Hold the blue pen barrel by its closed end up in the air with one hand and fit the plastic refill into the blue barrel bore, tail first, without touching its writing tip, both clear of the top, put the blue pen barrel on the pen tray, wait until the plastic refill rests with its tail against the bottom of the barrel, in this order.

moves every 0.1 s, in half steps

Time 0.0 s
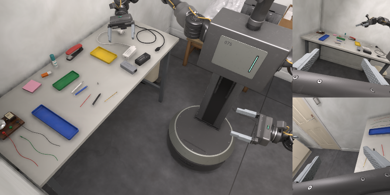C551 R478664475503540408403523506110e530644579 L597676365411512544544499590110e700711350

hold
R500504500 L500504500
R500514500e500514500 L500514500e500514500
R500528500e500528500 L500528500e500528500
R500542500e500544500 L500542500e500542500
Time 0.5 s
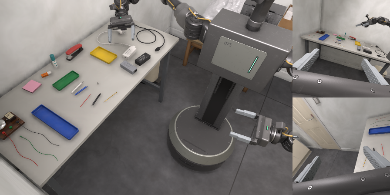C551 R478667475503540408403523506110e530646579 L597679365411512544544499590110e700714351

R500552500e500548500 L500552500e503550503
R500558500e500550500 L500558500e502554505
R500554500e500548500 L500554500e501552503
R500550500e500548500 L500550500e500550500
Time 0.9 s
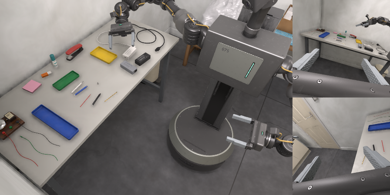C551 R478677475503540408403523506110e530655579 L597689365411512544544499590110e701723351

R500550500e500550500 L500550500e500550500
R500550500e500550500 L500550500e500550500
R502548501e500550500 L502548501e500550500
R502546501e500548500 L500546500e501548498
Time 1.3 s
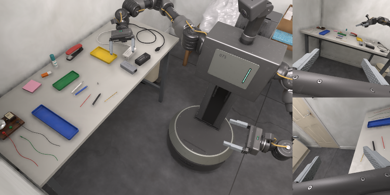C551 R478686475503540408403523506110e530664579 L597698365411512544544499590110e701733351

R502548501e500550500 L500548500e500548500
R500544500e500546500 L500546500e500546500
R500546500e498546499 L500546500e500546500
R500546500e500546500 L500546500e500546500
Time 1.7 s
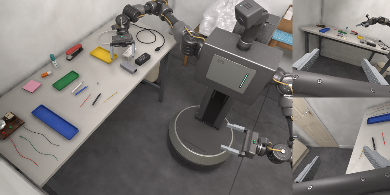C551 R478694475503540408403523506110e530673579 L597706365411512544544499590110e701741351

R501544498e500546500 L500544500e499544497
R501532498e498544499 L500534500e496540492
R500520500 L502520501e496526492
hold
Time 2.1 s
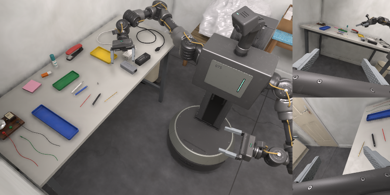C551 R478701475503540408403523506110e530681579 L597714365411512544544499590110e700749350

hold
hold
hold
hold
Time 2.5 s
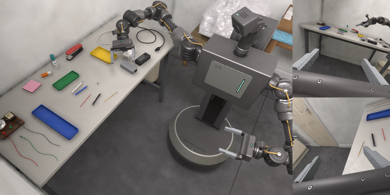C551 R478702475503540408403523506110e530681579 L597714366411512544544499590110e700749350

R490494492506502500496
R477488481513506500485 L500500500
R456476464523510502500
R437470451531512503477
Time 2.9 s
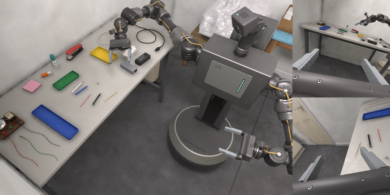C551 R473699471499548412403522513088e525677576 L597714366411512544544499590110e700749350

R420468439535514504500
R414476432532514505487
R421488437525512503500e405476410
R433500445518510502500e418498417
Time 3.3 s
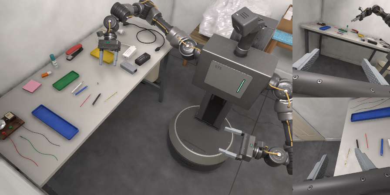C551 R458695459492564424404516524068e507668560 L597714365411512543544499590110e700749350

R441506453516508502487e428506423
R445514458516508504500e443496428
R445520458515508501500e461472437
R447526459514506503500e480444444
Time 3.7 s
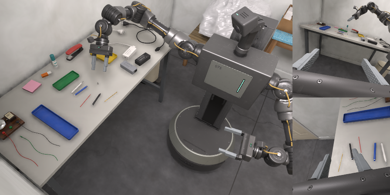C551 R447698452488571431405513530055e496667547 L597714365411512543544499590110e700749350

R446534457514506503487e489426438
R438550449516508504500
R432568443518508502487
R429584444520508503500
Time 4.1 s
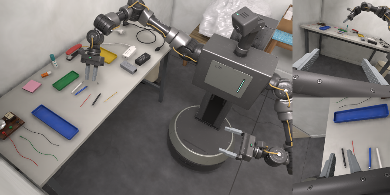C551 R436708442485578440407508535030e493654532 L597714366411512543544499590110e700749350

R434594448520508503492
R444602456520510503500
R454600464518510504500
R467588475514508503500 L500500500
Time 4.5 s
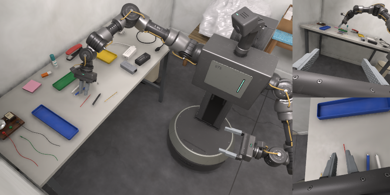C551 R426727434481585452409502541022e486653512 L597714365411512543544499590110e700749350

R478566485509504503500
R489534494
hold
hold
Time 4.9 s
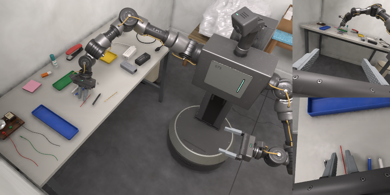C551 R423733433479586454409500542022e484655506 L597714365411512544544499590110e700749350

R500498500
R500500500500500500494
R498504499
R499506497
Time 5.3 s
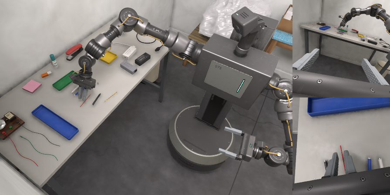C551 R423734433479586454409500542016e484655506 L597714365411512544544499590110e700749350

R498510495
R496510492
R496512492
R498512493
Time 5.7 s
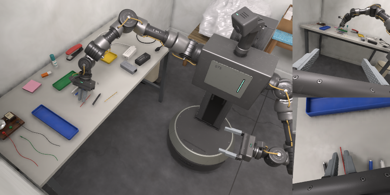C551 R423736431479587454409500542016e484656504 L597714365411512544544499590110e700749350

R498512493
R498512495
R498510495
R498510495
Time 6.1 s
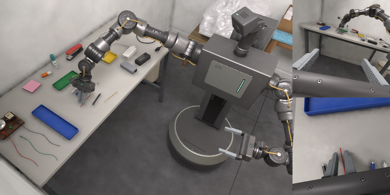C551 R422738430479586454409500542016e483657503 L597714365411512544544499590110e700749350

R498510493
R498512495
R498512495
R499510497
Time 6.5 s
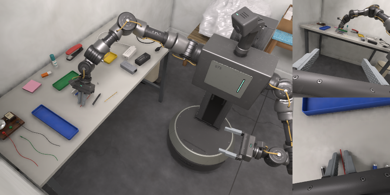C551 R422740429479587454409500542016e483658501 L597714365411512544544499590110e700749350

R499508497
R500506500
R500506500
R500506500
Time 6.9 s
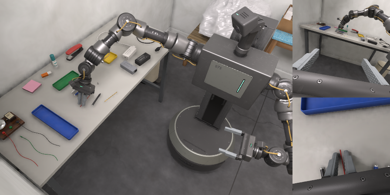C551 R422741429479586454409500542016e482659501 L597714365411512544544499590110e700749350

R500508500
R500500500
hold
hold
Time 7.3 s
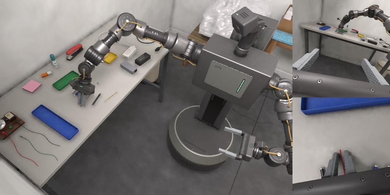C551 R422741429479586454409500542016e482659501 L597714365411512544544499590110e700749350

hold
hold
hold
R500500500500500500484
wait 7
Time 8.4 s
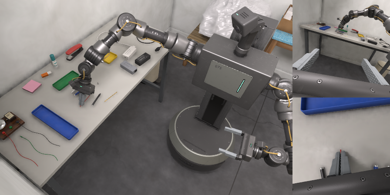C551 R422741429479586454409500542001e482659501 L597714365411512544544499590110e700749350

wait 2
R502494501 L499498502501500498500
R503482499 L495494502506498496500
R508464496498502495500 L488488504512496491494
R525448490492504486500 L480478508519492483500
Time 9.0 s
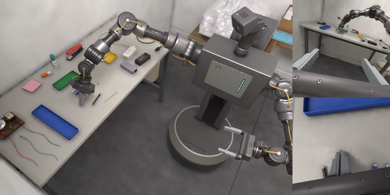C551 R422738429480586454409501542001e483658501 L596713366411513543543495590110e699748349

R542438485487508478500 L472470511525490477489
R556438480482508474500 L469464514529488474500
R564442477481508472500 L464462517531488475493
R572448471481508470500 L459456519531488473500e453430453
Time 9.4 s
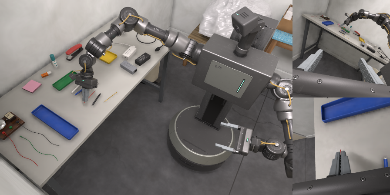C551 R431727426490584446413519546001e485655507 L591707368410519540534473590092e691741343

R577454471481508470500 L454454521531488473492e445420452
R581458470481508470500 L448450526531488473500e443406451
R583462471481508470500 L441448527531488473491e430404457
R583464471481510470500 L435446532531488473500e426394462
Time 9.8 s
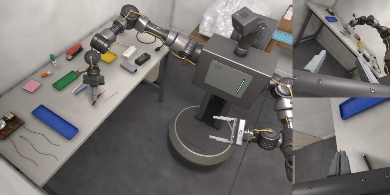C551 R446719420502577437421540547001e486656515 L581698373411527538521451584075e680725334

R584466469481510470500 L430448534531488473490e419392472
R582466468481508472500 L425452536531488473500e410402484
R584466469481508472500 L417456540531488473489e401404496
R584468469479508471500 L409462543531488473500e402406505
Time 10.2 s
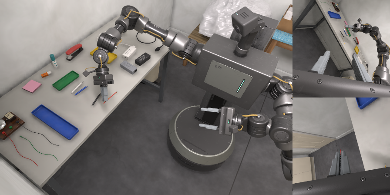C551 R460713415510569429432557546001e486662521 L569690378414534537507434575058e664707331

R584470469479508469500 L404470548531486473489
R584470469479508469500 L398482550531486473500
R584472469481508470500 L396494551531488473489
R584472469481510472500 L393508552531488473500
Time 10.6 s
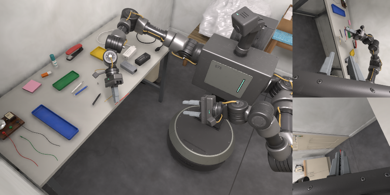C551 R477707408519555419449576540001e485668526 L548685388418542538486420558032e644694335

R581472470481510472500 L393518552529488474494
R583472471481508472500 L395528555529488474500
R581472470481508472500 L400534553527488478500
R581474470481508472500 L412540549524490481500
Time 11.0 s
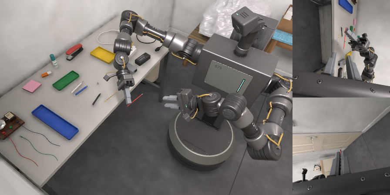C551 R492702403522541412466588533001e485671528 L529689398423549541468415541026e625690345

R572476473482508474500 L430536538517492487500
R556482480486506480500 L454526526
R536486488492504486500 L474516514
R519494494
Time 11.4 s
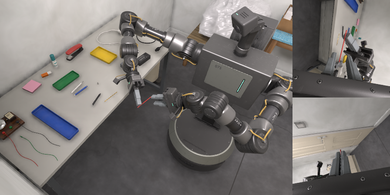C551 R503699399523530407480595526001e484672526 L519695404424550542461414533026e617692352

hold
hold
hold
L497502503500500500497
L492506505500500500491
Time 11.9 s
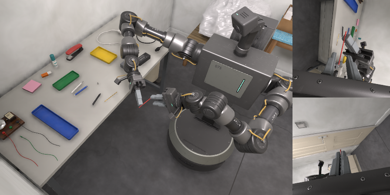C551 R504698398523530407481595526001e484672526 L518695404424550542462414533026e617692352

L483510511
L480514514501502498500
L481514512
L486510508
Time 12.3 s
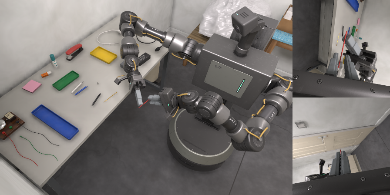C551 R504698398523530407481595526001e484672526 L515697406425550543461414533017e615693354

L492504504
L497500501502500501497
L500500500500500500497
L502500501500500500485
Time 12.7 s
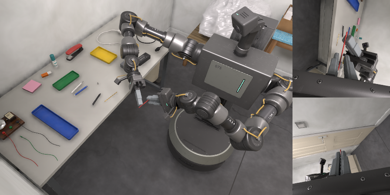C551 R504698398523530407481595526001e484672526 L514698407425550543461414533014e614693355

hold
hold
R500498500
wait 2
R500500500498500499521
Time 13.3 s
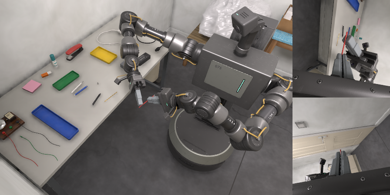C551 R504698398523530407481595526001e484672526 L514698407425550543461414533002e614693355

hold
hold
R500500500
hold
hold
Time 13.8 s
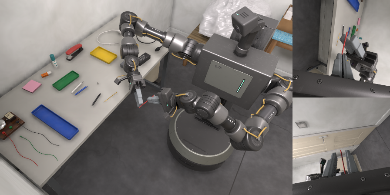C551 R504698398523529407481595525022e484672526 L514698407425550543461414533002e614693355

R495496507
R486492520
R462490533506498507500
R430496538516496514500e507512526
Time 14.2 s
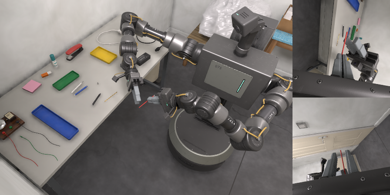C551 R501697402523530407481595526022e485675530 L514698407425550543461414533002e614693355

R405502539524492522500e505492508
R389512542530490524500e503476497
R385518547533490525500e503458486
R385524552535490528500e502450477
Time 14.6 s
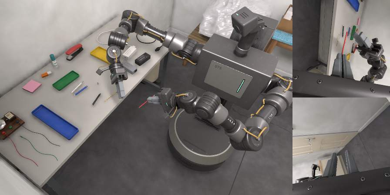C551 R482699410523548415466585539022e486672530 L514698407425550543461414533002e614693355

R389528553535490528500 L500498500
R388532555535490528500
R389534557533492527503
R391536560533490527500
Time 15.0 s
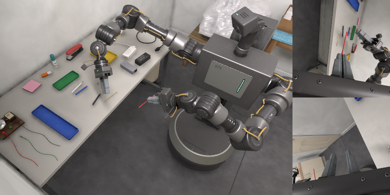C551 R459705421517570430448566554025e487661524 L514698407425550543461414533002e614693355

R390540562534490530500
R391542560534490530500
R390546562534492530500
R392548563535492528500
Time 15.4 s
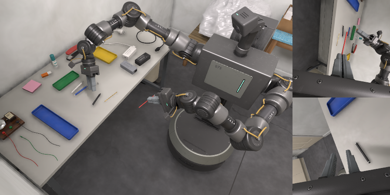C551 R439713433507585447435544562025e487651512 L514698407425550543461414533002e614693355

R394552563535490528500
R397558560535490528500
R405568557534490530500
R415578552534490530500
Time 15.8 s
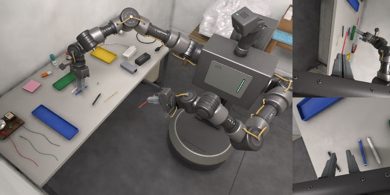C551 R421724444495594466425519564025e486650497 L514698407425550543461414533002e614693355

R428578544531490526500
R448564532524492522500
R470542519514496514500
R486520508
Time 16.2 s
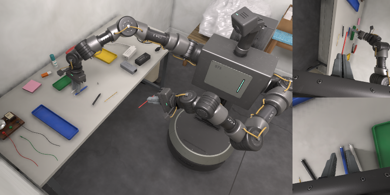C551 R412735449485597479422502562025e484655489 L514698407425550543461414533002e614693355

R497506501503500503500
hold
hold
R497514497
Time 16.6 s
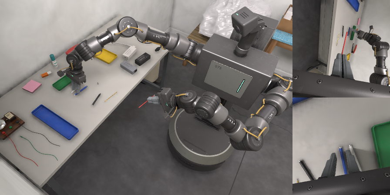C551 R412736449484597480422500562025e484655489 L514698407425550543461414533002e614693355

R496528494500502500495
R495534492
R496526494
R497512497
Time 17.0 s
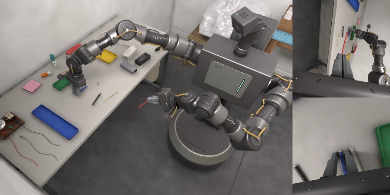C551 R411741448484597480422500563020e483658487 L514698407425550543461414533002e614693355

hold
hold
R500500500500500500480
hold
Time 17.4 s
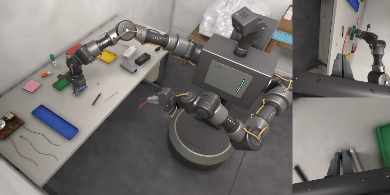C551 R410741448484597480422500563008e482659487 L514698407425550543461414533002e614693355

hold
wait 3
R505480498498502499500 L502496501504500500500
R513458499500506496500 L504492501509500499500
R538436495499514487500 L508484503518502496500
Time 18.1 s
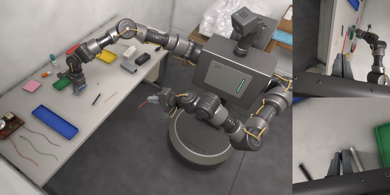C551 R412737448485597480424502565008e483657487 L514697407425549545461413530002e614693355

R563428491498522478500 L512476502526506493500
R583430488496530471500e518456515 L514470503531508490500
R594436488497532469500 L513468505533508491500
R602444484497532467500 L513464505535506492500
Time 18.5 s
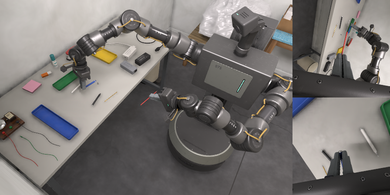C551 R427725446498598479438515577008e487648491 L516692408430543557457411514002e614694355

R605446481497530467500 L515458506536506490500
R606448477497530467500 L518450502536506490500
R607450475497532467500 L520446503536508490500
R607452471495532466500 L520446503536508490500
